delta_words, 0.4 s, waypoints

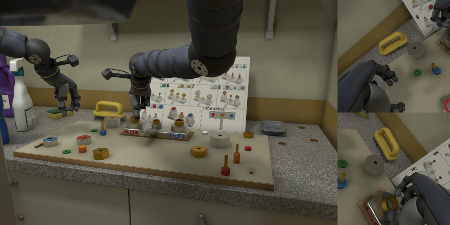R -118 265 926, -1 100 2, -19 -3 98, 17, tips 17 24 106, 17 68 108, 6 44 70, -10 40 62, -22 39 55. L -336 225 897, 0 100 0, -21 0 -98, 43, tips 15 -18 125, 23 -76 126, 6 -76 125, -10 -40 66, -21 -39 59. Camera 335, 0 26 97, 100 1 0

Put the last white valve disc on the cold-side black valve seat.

R right 1 up 2 tipaway 0 close 1t500499500i500502500m500499504r500500504l500500502 L right 0t500500500i500500500m500500500r500500501l499500500
